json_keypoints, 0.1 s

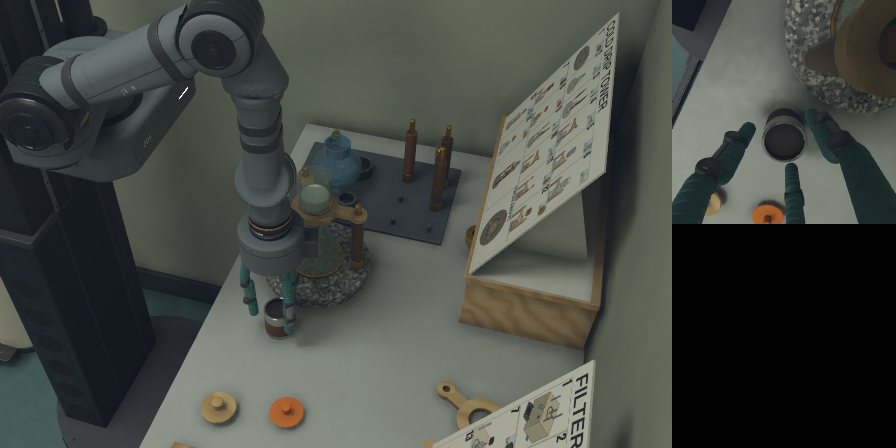R 390 -95 817, 0 0 -100, 24 97 0, 66. Camera 726 -842 1852, -21 67 -72, 95 30 0
{"arm": {"points": [389.4, -95.6, 937.5, 379.6, -137.2, 817.4, 400.2, -53.7, 817.5]}}

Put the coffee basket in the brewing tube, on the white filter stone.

{"arm": {"points": [389.2, -94.7, 937.7, 382.1, -125.6, 817.6, 397.4, -63.3, 817.8]}}
